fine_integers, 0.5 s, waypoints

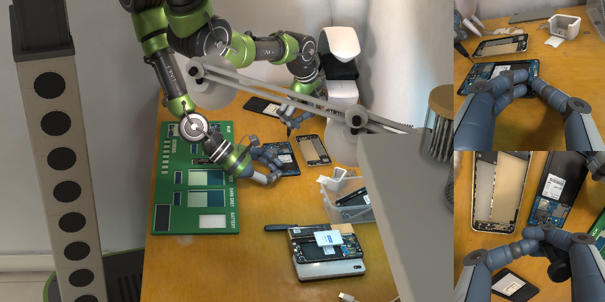R 471 -5 50, -25 -5 -97, -93 -25 25, 0, tips 0 3 125, 12 0 129, -12 4 128. L 380 -127 21, 88 9 -47, -6 -95 -30, 4, tips 0 11 146, 12 -10 147, -12 -10 147. Base. Camera -116 -1398 1054, 23 78 -58, 96 -28 0
47103,-497,5029,23280,-17918,-2461,0,0,331,12509,1151,-1,12871,-1151,382,12770,38040,-12658,2124,-24915,2976,-14786,404,0,1098,14552,1152,-1022,14651,-1152,-1008,14658,0,0,0

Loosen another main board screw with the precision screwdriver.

46606,-652,6240,19573,-22381,-2905,0,0,1820,11192,1151,-1526,11865,-1152,-708,12060,38031,-12591,2023,-24928,2989,-14752,519,0,1298,14552,1152,-1009,14654,-1152,-987,14621,-7,1,0
